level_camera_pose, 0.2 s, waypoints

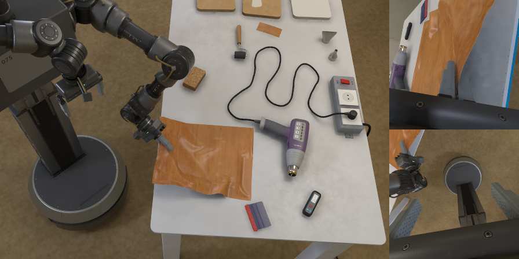R -286 1061 697, 0 100 0, -74 0 -68, 110. L -34 1486 764, 71 49 -52, -54 84 6, 2. Camera 1543, 4 87 50, 100 -5 0
R429765424500600500426500432110 L491871441571549448446584506002

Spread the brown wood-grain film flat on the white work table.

R428765424500600500426500432110 L488876441574542448454588505000
